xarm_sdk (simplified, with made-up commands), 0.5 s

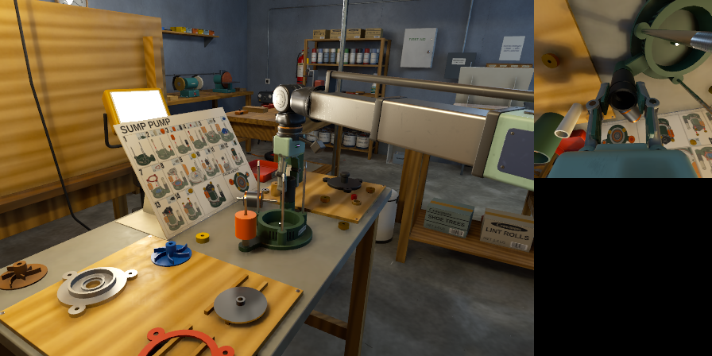R 779 -305 89, 0 0 -100, 18 98 0, 40. Base. Camera 372 487 406, 49 -81 -32, -86 -52 2
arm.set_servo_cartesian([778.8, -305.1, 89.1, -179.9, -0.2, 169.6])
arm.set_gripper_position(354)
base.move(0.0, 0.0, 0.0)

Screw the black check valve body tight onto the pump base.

arm.set_servo_cartesian([778.8, -305.1, 91.1, -179.9, -0.2, 169.0])
arm.set_gripper_position(487)
